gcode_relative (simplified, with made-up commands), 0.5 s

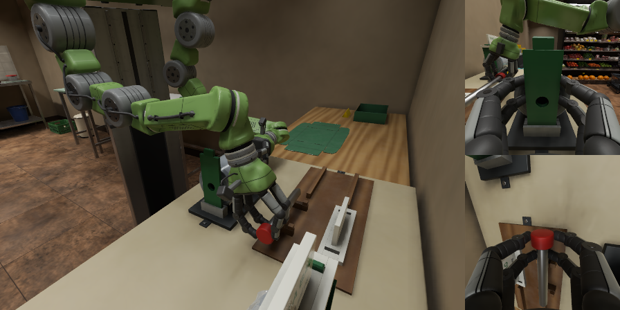R 656 25 66, 35 13 -93, -86 -34 -38, 30, tips 18 -23 146, 18 23 146, -18 15 146, -18 -15 146. L 430 134 112, 35 -93 1, -93 -35 -1, 49, tips 20 32 146, 18 -33 146, -18 -33 146, -18 33 146. Base. Camera 921 -238 400, -75 51 -41, 58 81 -4

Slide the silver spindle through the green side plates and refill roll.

T1 G91 G1 X-19.1 Y-95.2 Z17.5 A1.0 B-1.2 C-0.5 S15.0
T2 G91 G1 X0.0 Y0.0 Z0.0 A0.0 B0.0 C0.0 S34.5
